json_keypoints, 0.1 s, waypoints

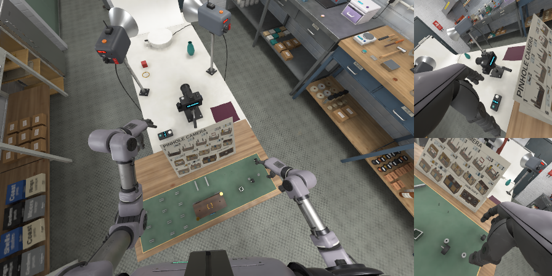R 318 -330 139, -4 10 -99, 88 47 1, 51, tips 15 2 124, 25 93 126, 5 43 74, -11 40 66, -27 38 59. L 481 270 319, 0 0 -100, -94 34 0, 96, tips 15 12 123, 26 -105 124, 5 -106 125, -16 -106 122, -40 -102 103. Base. Head -3 69. Camera 216 -3 939, 36 -2 -93, -5 -100 0
{"right": {"points": [323.2, -342.4, 257.9, 287.0, -347.0, 138.2, 349.4, -313.7, 139.0], "thumb": [15.2, 2.5, 124.2], "index": [24.7, 93.0, 125.7], "middle": [5.0, 43.3, 74.2], "ring": [-11.3, 40.2, 65.9], "little": [-27.1, 37.8, 59.2]}, "left": {"points": [480.1, 269.6, 439.4, 426.1, 289.6, 319.2, 535.1, 250.0, 319.5], "thumb": [15.0, 12.0, 123.1], "index": [25.9, -105.4, 124.4], "middle": [5.0, -106.2, 125.3], "ring": [-16.1, -106.3, 121.7], "little": [-39.7, -102.0, 103.2]}, "base": [0.0, 0.0, 0.000], "head": [-0.050, 1.200]}

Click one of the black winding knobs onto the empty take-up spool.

{"right": {"points": [344.7, -358.5, 244.0, 310.7, -344.3, 126.8, 358.6, -323.2, 127.1], "thumb": [14.7, 17.7, 124.1], "index": [23.5, 80.9, 125.5], "middle": [5.0, 43.1, 74.0], "ring": [-11.5, 40.2, 66.0], "little": [-27.3, 37.2, 58.8]}, "left": {"points": [480.8, 271.0, 439.4, 426.1, 290.0, 319.4, 535.5, 251.5, 319.4]}, "base": [0.0, -0.4, 0.001], "head": [-0.060, 1.198]}
